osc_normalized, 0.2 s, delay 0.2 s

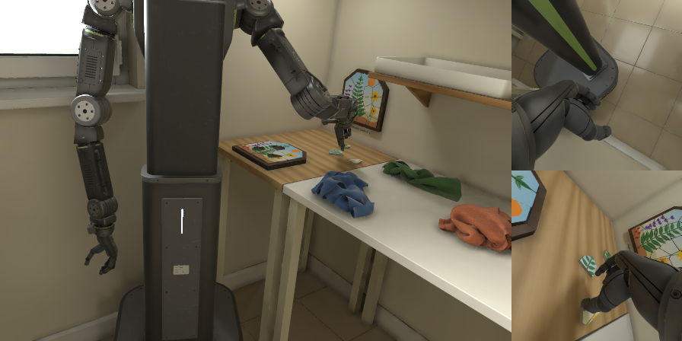R 204 -610 863, -5 -23 -97, 98 -19 0, 31, tips 13 9 104, 13 69 105, 6 36 62, -8 34 56, -18 33 50. L -65 265 531, -8 60 -80, 6 80 60, 40, tips 13 -13 104, 18 -66 105, 3 -66 106, -10 -66 102, -23 -68 92. Base. Camera -1234 24 1335, 91 -19 -37, -18 -98 8

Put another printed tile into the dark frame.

[-0.033, -0.060, -0.039, 0.000, 0.000, 0.000, 0.22, 0.000, 0.000, 0.000, 0.000, 0.000, 0.000, 0.000, 0.000, 0.000, 0.000, 0.000, 0.000, 0.000, 0.000, 0.000, 0.000, 0.000, 0.000, 0.000, 0.000, 0.000, 0.00, 0.000, 0.000, 0.000, 0.000, 0.000, 0.000, 0.000, 0.000, 0.000, 0.000, 0.000, 0.000, 0.000, 0.000, 0.000, 0.000, 0.000, 0.000]
